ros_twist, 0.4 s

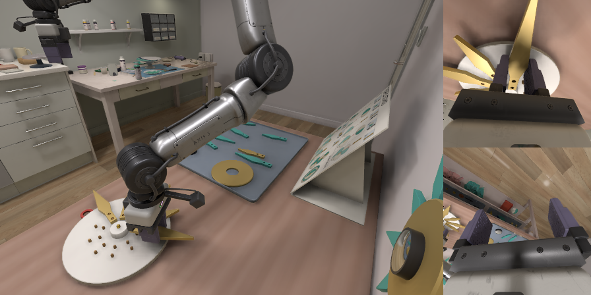R 553 -81 319, 0 0 -100, 0 -100 0, 94. L 252 520 41, 1 0 -100, 39 92 0, 27. Base. Camera 188 863 451, -21 -83 -52, -97 23 2

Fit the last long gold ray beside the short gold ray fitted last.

right_twist: {linear: {x: 0.000, y: 0.000, z: 0.000}, angular: {x: 0.00, y: 0.00, z: 0.00}}
right_gripper: {position: 0.094}
left_twist: {linear: {x: -0.002, y: 0.000, z: -0.010}, angular: {x: 0.00, y: 0.00, z: -0.02}}
left_gripper: {position: 0.000}
cmd_vel: {linear: {x: 0.000, y: 0.000}, angular: {z: 0.000}}
